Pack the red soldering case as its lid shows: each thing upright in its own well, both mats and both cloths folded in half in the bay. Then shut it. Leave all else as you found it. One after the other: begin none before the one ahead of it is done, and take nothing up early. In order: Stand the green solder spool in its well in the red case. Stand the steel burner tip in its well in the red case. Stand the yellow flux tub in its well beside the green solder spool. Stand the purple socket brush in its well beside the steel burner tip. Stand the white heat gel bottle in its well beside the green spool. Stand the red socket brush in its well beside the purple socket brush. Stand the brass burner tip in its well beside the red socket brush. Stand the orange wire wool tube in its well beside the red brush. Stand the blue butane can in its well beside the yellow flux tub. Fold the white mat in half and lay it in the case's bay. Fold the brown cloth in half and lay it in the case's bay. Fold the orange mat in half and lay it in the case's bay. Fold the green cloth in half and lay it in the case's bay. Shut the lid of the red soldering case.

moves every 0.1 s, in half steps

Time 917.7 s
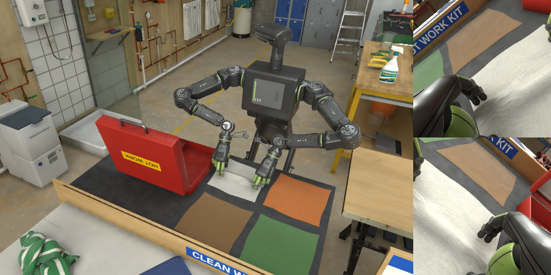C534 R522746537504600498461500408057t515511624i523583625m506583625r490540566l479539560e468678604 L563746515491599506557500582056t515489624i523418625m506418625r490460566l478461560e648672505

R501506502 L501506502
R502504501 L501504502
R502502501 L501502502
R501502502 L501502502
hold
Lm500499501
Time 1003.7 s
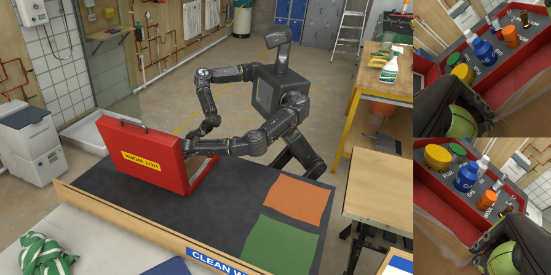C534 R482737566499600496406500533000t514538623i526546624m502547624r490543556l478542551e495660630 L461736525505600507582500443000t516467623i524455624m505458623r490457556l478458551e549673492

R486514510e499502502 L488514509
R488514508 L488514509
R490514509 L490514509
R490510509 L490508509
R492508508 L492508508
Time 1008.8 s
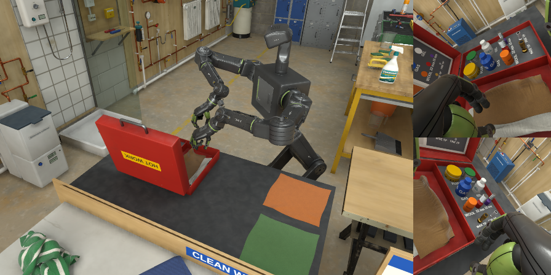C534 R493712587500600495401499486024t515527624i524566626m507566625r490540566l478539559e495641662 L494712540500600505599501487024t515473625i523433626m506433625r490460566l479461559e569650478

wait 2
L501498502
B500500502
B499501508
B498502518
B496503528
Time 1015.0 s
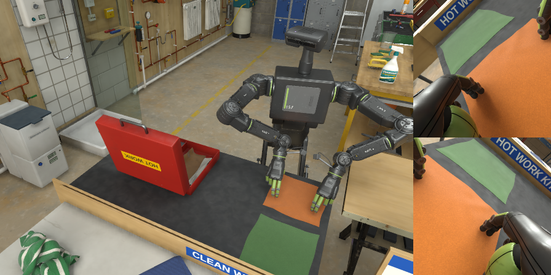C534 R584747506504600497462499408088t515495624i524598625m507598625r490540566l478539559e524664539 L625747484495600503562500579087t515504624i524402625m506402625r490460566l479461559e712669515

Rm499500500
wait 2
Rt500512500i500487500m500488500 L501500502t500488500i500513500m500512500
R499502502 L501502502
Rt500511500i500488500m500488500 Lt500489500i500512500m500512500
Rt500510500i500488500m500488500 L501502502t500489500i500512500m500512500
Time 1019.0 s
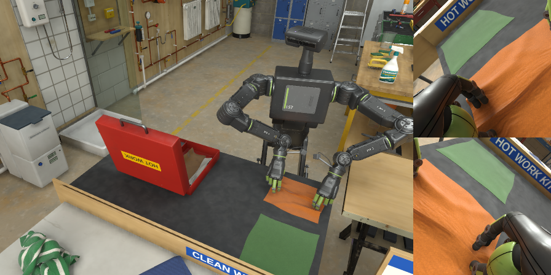C534 R584747507504600497461499408022t515529625i524556626m507576626r490540566l478539559e524664539 L625747484495600503562501579042t515481625i524425625m506423626r490460566l478461560e712670515

Rt500506499i500493499m500498499 L502504506
R502504508i500494499m500498499 Lt500497499m500504499
R502504508t500504500i500495499m500499500
R502504508t500504500i500496499m499500500 L502504506m500505499
R504504507t500504500
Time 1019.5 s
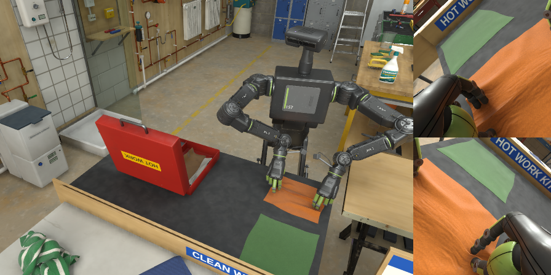C534 R585747508504600497461499408015t515534625i525550625m507578625r490540566l478539559e524665539 L625747484495600503562501579040t515480624i524425625m506425625r490460566l478461560e713670515

Rt500505500
R502504506t500506500i499499500m500499500 Lt500499500
hold
Rt501508497i498494498m500496499r500500499
Rt502517494i496488496m500491498r500500497l501501498 Lt500500501
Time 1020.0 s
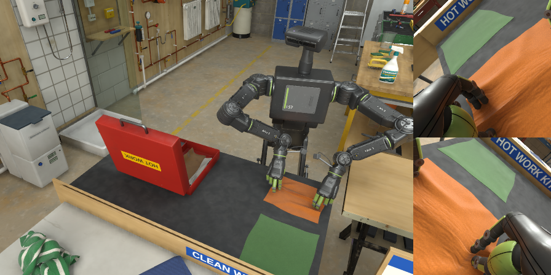C534 R585747508504600497461499408013t515536625i525552626m506578625r490540566l478539559e524665539 L625748484495600503562501579039t515480624i524425625m506426625r490460566l478461560e713670515

Rt503525490i495485494m500487497
Rr500500497l501501497
Rm500495499r500500497 Lt500501500
Rt502514493i496487494m500498499l500500498 Lm500499500
Rm500497499r500500497l500500498 Lt500502500m500498500
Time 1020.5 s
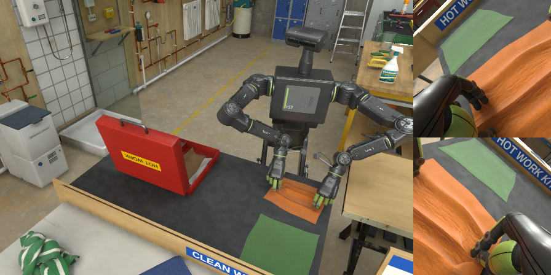C534 R585748508505600498461500408000t514549621i523547624m506566623r490540562l479540556e525665539 L625747485495600503562500579037t515479624i524425625m506428625r490460566l478461560e713670515

Rt504513494l500500498
Ri496492496r500501497l500501498 Lm500498501
Rr500501497l500501498 Lt500503501m500498501
Rl500501498
Ri498490496r500501498l500501498 Lm500497501
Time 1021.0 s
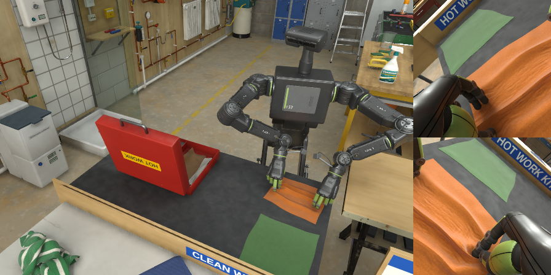C534 R585747508504600497462499408000t511551620i521546624m506566622r490541558l478541552e525665539 L625747485495600503562500579038t515479625i524425625m506427625r490460566l478461560e713669515

L499502504t500504500
Rr500501499
Rr499501499 Lt500505500
hold
Lm500497501
hold
hold
Lt501504500
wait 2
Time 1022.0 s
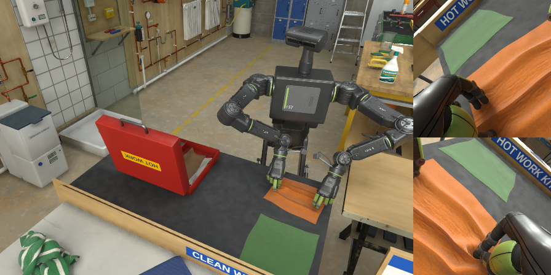C534 R585747508504600497462499408000t509550620i518545624m506566622r489542556l478542551e525665539 L625747485495600503562501579041t515482624i524425625m506426625r490460566l478461560e713670515

Lm500496501
hold
hold
Lt500501501
hold
hold
Lt500501500
hold
Lt500501500
Lm500498500
hold
Lt500499500
hold
hold
Lm501499501
hold
Lm501500501
hold
L499502502
hold
Lt499498500
hold
hold
L499502502m499500500
Lt499498499
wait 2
Lt500498500
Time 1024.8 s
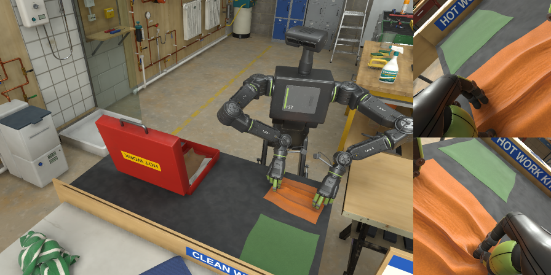C534 R585747508504600497462499408000t509550620i518545624m506566622r489543556l478542551e525665539 L625747485495600503562501579040t515480624i524425625m506425625r490460566l478461560e713670515

hold
Lt500499500
hold
Lm500501500
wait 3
Lt500505500i500496500m500496500
Lt500506500
Li500497500m501495501
Lt500506501
Lm501496501
L499500502t500505501m500495501
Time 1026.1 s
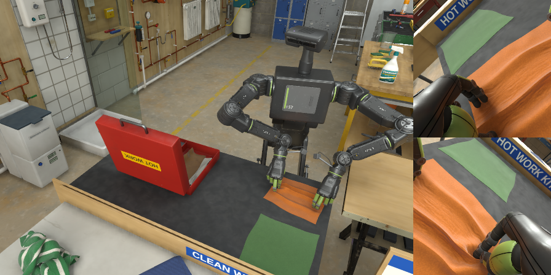C534 R585747508504600497462499408000t509550620i518545624m506566622r489543556l478542551e525665539 L626747485495600503562500579046t515484624i524422625m507422625r490460566l478461560e713670515

hold
Lt500505500
hold
Lt500496500i500505500m500504500
Lm500505500
Li500505500
Lt500494500i500505500m500505500
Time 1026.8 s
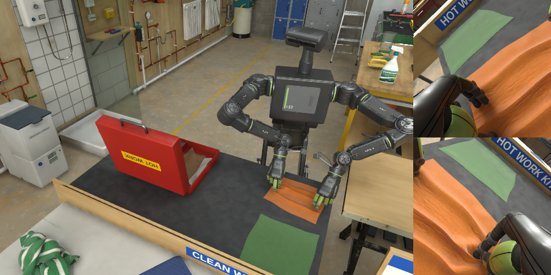C534 R585747508504600497462499408000t509550620i518545624m506566622r489542556l478542551e525665539 L625747485495600503562500579045t515484625i524426625m507423626r490460566l478461560e713670515

Li500505500m500506500
Li500505500
Lt500494500i500505500m500506500
Lt500493500i500505500m500506500
Li500506500m500506500
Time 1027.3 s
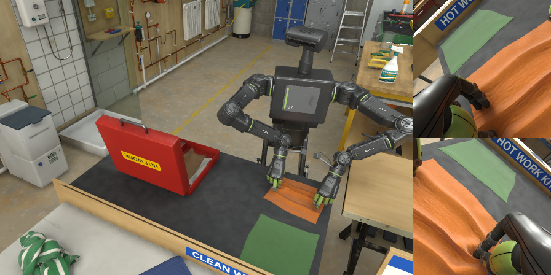C534 R585747508504600497462499408000t509550620i518545624m506566622r489542556l478542551e525665539 L625747485495600503562500579036t515482625i524433626m507428626r490460566l478461560e713669515

Lt500492499i500506500m499507499
Lt500492499i500506500m499507499
Lt500492499i500506500m500507499
Li500506500m500506500
Lt501498500i500506500m500505500
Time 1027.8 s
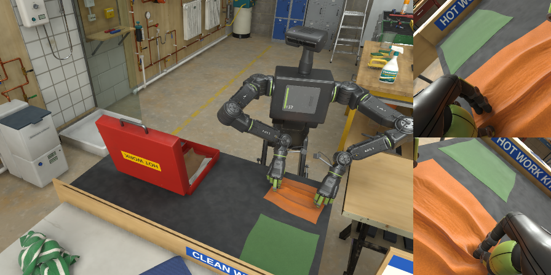C534 R585747508504600497462499408000t509550620i518545624m506566622r489543556l478542551e525665539 L626747485495600503562500579021t514475625i524442626m506436625r490460566l478461560e713669515

Li500506500m500505500
Li500506500m500506500
Li499507499m500506500
Lt500495499i499503499m500502499
Lt501487497i498505498m499506497r500500498l500500499
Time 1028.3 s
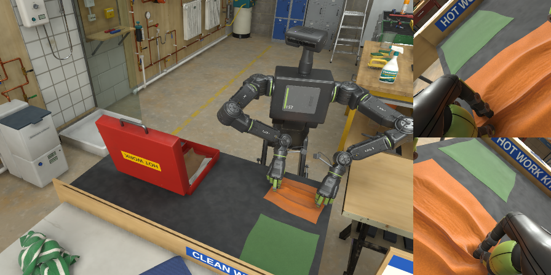C534 R585747508504600497462499408000t509550620i518545624m506566622r489543556l478542551e525665539 L625747484495600503562501578012t515474625i524452625m507440626r490460566l478461560e713670515

Lt501481495i498506498m499508496r500500497l501500497
Lt502481494i498508497m499509496
Lr500500497
Lt502485495i497509496m500504499r500500497l501500498
Li497509496m500504499l500500498
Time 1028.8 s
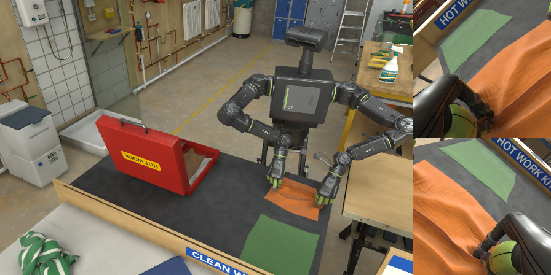C534 R585747508504600497462499408000t509550620i518545624m506566622r489543556l478542551e525665539 L626748485495600503562500579000t515464623i524452625m506448623r490460562l479460556e713670515

Lt502484495i496510496r500500497l500500498
Lm500504498l500500498
Lm500505498r500499497l500499498
Ll500499498
Lr500499498l500499498
Lt502484494r500499498l500499498
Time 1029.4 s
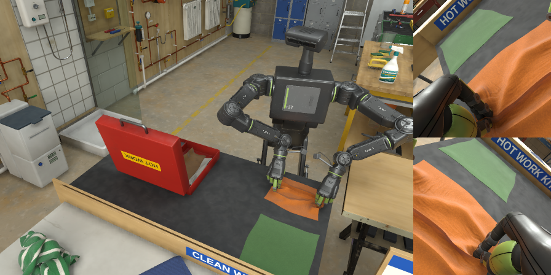C534 R585747508504600497462499408000t509550620i518545624m506566622r489543556l478542551e525665539 L625748485495600503562500579000t515464623i523451625m506449623r490459558l478459553e713670515

hold
Lr500499499l500499499
Lr499498499
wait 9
R499500502 L499496502
R499498502
R499496502 L498494501
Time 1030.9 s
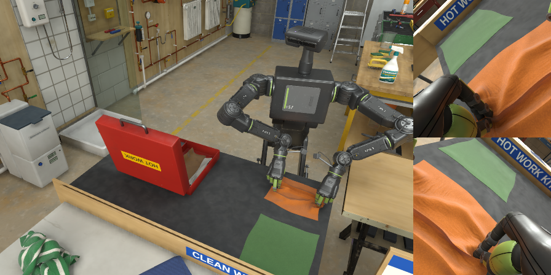C534 R585747508504600498462499408000t509550620i518545624m506566622r489543556l478542551e525665539 L625747485495600503562500579000t515464623i523451625m506449623r490457556l478458551e713670515

R499492502 L500490500
R499488502 L501486502
R501486502 L499486502
R501484502 L499486502
R499484502 L499484502
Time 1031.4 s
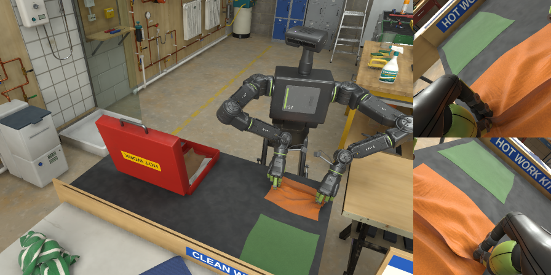C534 R585744508504600498462500408000t509550620i518545624m506565622r489542556l478542551e524663539 L625744485495600503562500579000t515464623i523451625m506449623r490457556l478458551e713668515

R499482502 L501480502
R501480502 L501478502
R501480502e499480498 L499480502
R501480502e499484498 L499482502
R501480502e499486502 L501482502
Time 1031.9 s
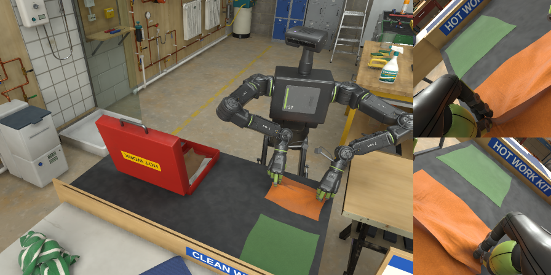C534 R585739508504600498462499408000t509550620i518545624m506565622r489542556l478542551e524660540 L625739485495600503562500579000t515464623i523451625m506449623r490457556l478458551e714666515

R499484502 L501482502
R499490502 L501488502
hold
L499498502
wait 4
R497500497 L501496502
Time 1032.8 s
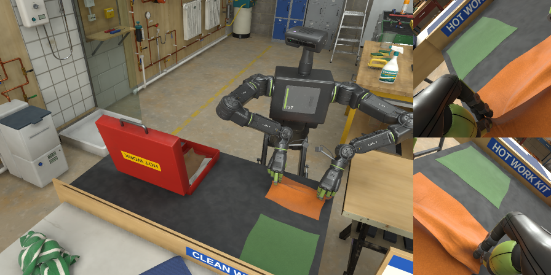C534 R585738508504600498462500408000t509550620i518545624m506565622r489543556l478542551e523658540 L625738485495600503562500579000t515464623i523451625m506449623r490457556l478458551e714664515

R494502491 L501494502
R492506488 L499492502
R492510486 L499490502
R491514488 L499490502
R493516489 L501492502
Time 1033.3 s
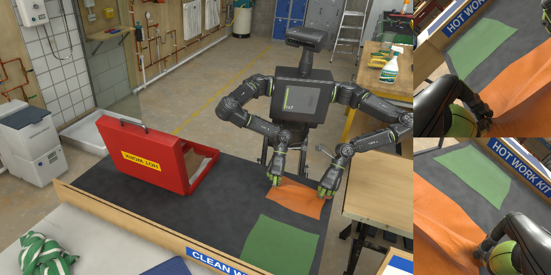C534 R583740505504600498462500408000t509550620i518545624m506564622r489543556l478542551e522660540 L625736485496600503562500579000t515464623i523451625m506449623r490457556l478458551e715664516

R494514493 L501492502
R497512497
R498506499 L499494502
R500500500m500499500 L499496502
Rt506493504i505501501m500501503r501498510l501497508
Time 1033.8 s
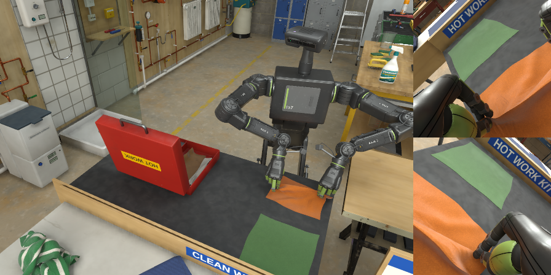C534 R583743503504600498462500408000t509550620i518545624m506564622r489543556l478542551e522661540 L625735485496600503562500579000t515464623i523451625m506449623r490457556l478458551e715663516

Rt506494505
Rt506496504m500499503l501498507
Rt504499502m500497501
Rt504500501m500495500
Rm500494500
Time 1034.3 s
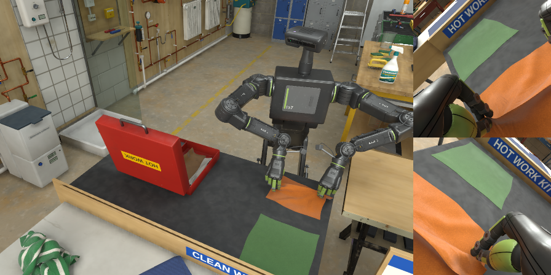C534 R583743503504600498462500408000t512548624i524547625m506563626r490540566l479539559e522661540 L625735485496600503562500579000t515464623i523451625m506449623r490457556l478458551e715663516

Rt503499501m500494500
Rt503495501i500503501m500494500
Rm500493499
Rt503500500i500499500m500493499
Rm500493499
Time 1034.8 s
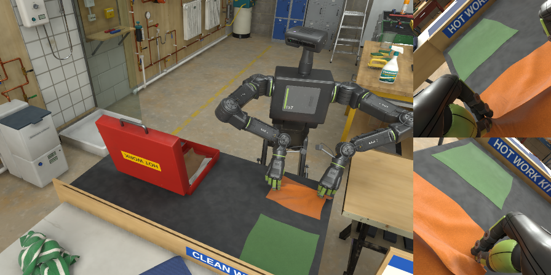C534 R583743503504600498462500408000t512544624i524549625m507555626r490541566l479539559e522661540 L625735485496600503562500579000t515464623i523451625m506449623r490457556l478458551e715663516

Rm500493499
Rm500492499
Rt503509498i499497499m499492497
Rt504519494i497493497m498488494r500500497l500500498
Rt505527489i496490495m498485491
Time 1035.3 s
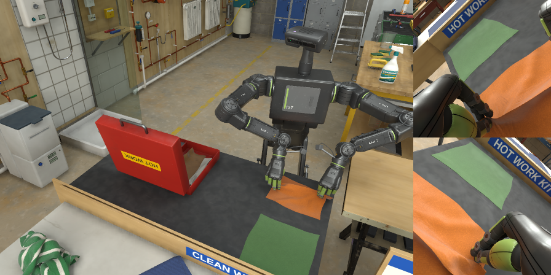C534 R583743503504600498462500408000t513544625i524546624m507552628r490541566l479539559e522661540 L625735485496600503562500578000t515464623i523451625m506449623r490457556l478458551e715663516

Rl501500497
Rr500500497l501501497
hold
Rr499500497l500500498
Rm503490494r499500497l500500498
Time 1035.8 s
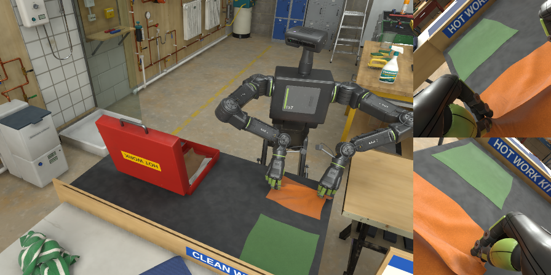C534 R583743503504600498462500408000t514551623i524547625m502548625r490540560l479539555e522661540 L625735485496600503562500579000t515464623i523451625m506449623r490457556l478458551e715663516

Rt501492501i500503501m504502500r499501499l500501499
Ri501503501r500500502l500500502
Rt500492501i501503501r500500504l500500504
Rt499496500i501500500m501500500r500500504
Rt499497500r500500502
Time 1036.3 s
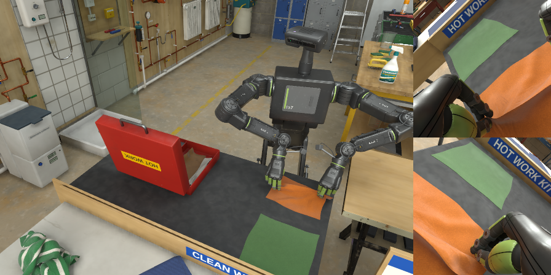C534 R583743503504600498462500408000t515548622i525550625m506549625r490541563l479540557e522661540 L625735485496600503562500579000t515464623i523451625m506449623r490457556l478458551e715663516

Rt499497500m499500500
Rt499497500m499501500r500500499l500500499
Rr500500498
R498500501t500498500i501501501l500500498
R497508497r500501498
R497510497t500497500
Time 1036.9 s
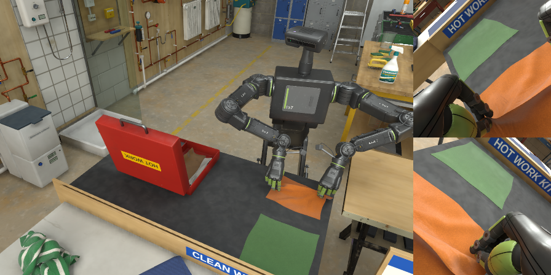C534 R582745503504600498462500408000t515548621i526549625m505549625r490541561l478540556e522662540 L625735485496600503562500579000t515464623i523451625m506449623r490457556l478458551e715663516

Ri500501500
Rt499498500m499502501
Rt499498500
R498504501t499498500i501503501
R497512497i502503501
R496512495m500503502
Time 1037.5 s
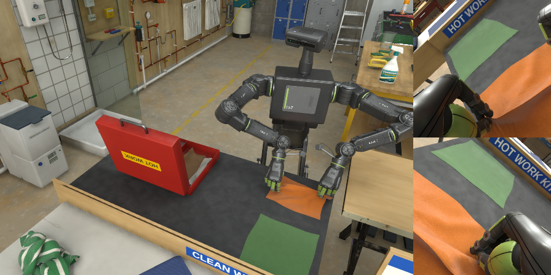C534 R582746502504600498461500408000t515547620i526550626m504549624r490542561l478540556e522664540 L625735485496600503562500579000t515464623i523451625m506449623r490457556l478458551e715663516

R496506493
R493502489t499500501i500498499m500500501
R490500486t500509499i498493498m500497499
R489500482t501518495i496490496m500494497r500500499l501501499
R488500480t502522493i495490496m500492496r500501497l501501498
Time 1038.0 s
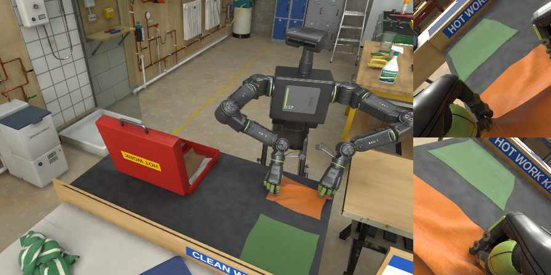C534 R580747498504600498462500408000t515549622i527547625m504546624r490542561l478540555e522664541 L626735485495600503562500579000t515464623i523451625m506449623r490457556l478458551e715663516

R489498482l501501498
R489496484i495491496r500501497l500501498
R493492489r500501497l500501498
R496486495m501497498e498488501
R501478502i495491496l500500498e501480498
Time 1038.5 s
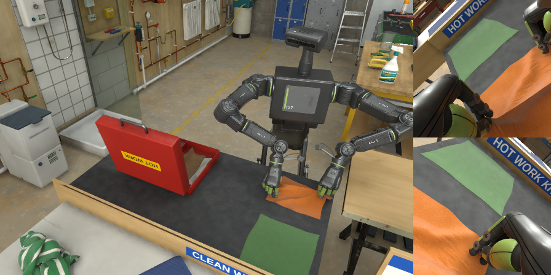C534 R578746494505600498462500408000t514557620i526546624m504542622r490543557l478542552e521663541 L625735485496600503562500579000t515464623i523451625m506449623r490457556l478458551e715663516

R505470509t500488505i499502501m502509504l500500499
R507466519t500486505i499505501m502509504r500498504l501499503
R507462519i499504500r500498506l501498505
R506476513i499501499r500498507l501498506
Rt497489502r500499505l500499505
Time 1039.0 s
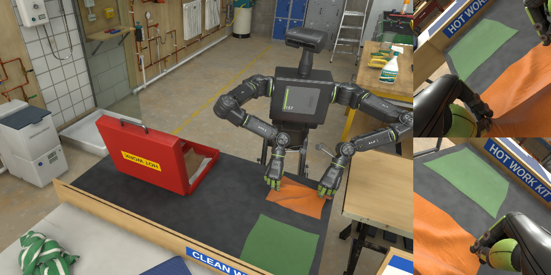C534 R580739497504600497462499408000t516553622i526551626m505543621r490541561l479540555e520658542 L625735485495600503562500579000t515464623i523451625m506449623r490457556l478458551e715663516

R501498502r500499504
Rt496489502i501501500l500500502
Rt496490502m500508505
Rt495491502
Rt495491502i501502501
